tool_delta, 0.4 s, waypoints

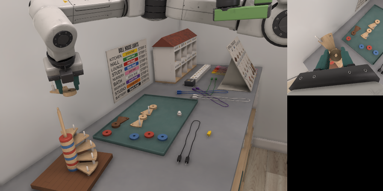R -259 203 627, -25 80 55, 91 0 42, 38. Base. Camera 509, -4 38 92, 100 10 0

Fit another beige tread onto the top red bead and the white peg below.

R474456501495500507492 B500500500
